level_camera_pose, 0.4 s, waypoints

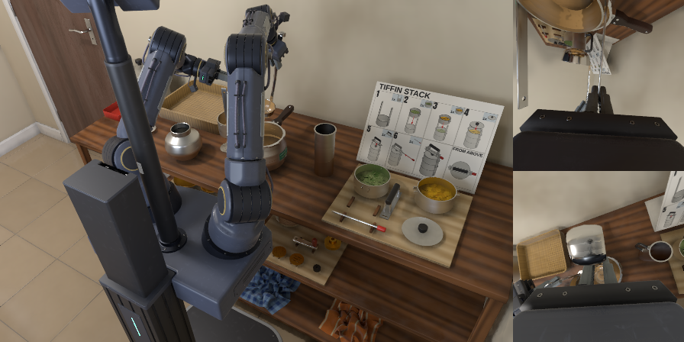R 22 617 1321, 19 86 47, 74 19 -65, 15. L -126 701 1391, 93 31 -19, 19 0 98, 3. Base. Camera 1012, -4 63 77, 100 7 0
R506654580519586547574519435015 L468675598593531481519500598003 B500500500

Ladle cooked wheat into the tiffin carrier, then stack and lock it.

R506654580519586547574519435000 L468675598593531481519501598001
